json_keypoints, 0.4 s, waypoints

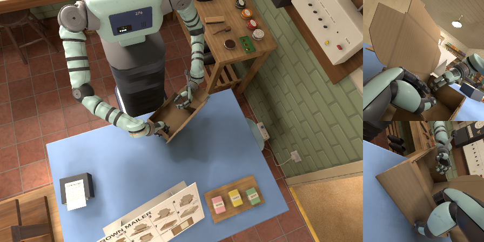R 534 -9 888, 34 17 -92, -39 92 3, 11, tips 11 29 102, 17 50 103, 4 55 103. L 413 109 919, 15 -96 -22, -98 -11 -17, 11, tips 18 -28 104, 18 -51 105, 4 -52 105. Base. Camera 869 -131 2031, -30 19 -93, 35 93 8
{"right": {"points": [492.8, -30.1, 998.6, 539.8, -23.4, 887.3, 527.5, 5.2, 888.2], "thumb": [11.5, 28.6, 101.8], "index": [17.4, 50.2, 102.8], "middle": [3.6, 54.5, 103.0]}, "left": {"points": [395.1, 224.5, 945.3, 397.8, 107.1, 916.5, 428.1, 110.5, 921.7], "thumb": [17.6, -28.0, 103.9], "index": [17.6, -51.4, 105.3], "middle": [3.8, -51.7, 104.7]}, "base": [0.0, 0.0, 0.000]}

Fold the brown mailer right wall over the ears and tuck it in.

{"right": {"points": [488.8, -33.3, 988.4, 538.7, -20.9, 879.5, 530.9, -2.4, 880.0], "thumb": [15.5, 47.0, 96.0], "index": [16.6, 39.3, 100.0], "middle": [3.6, 46.5, 102.2]}, "left": {"points": [394.4, 224.2, 940.8, 395.6, 106.2, 912.9, 429.2, 110.1, 919.0], "thumb": [12.7, -24.3, 104.4], "index": [17.5, -50.1, 104.5], "middle": [3.8, -51.7, 104.9]}, "base": [-0.3, 0.7, 0.000]}
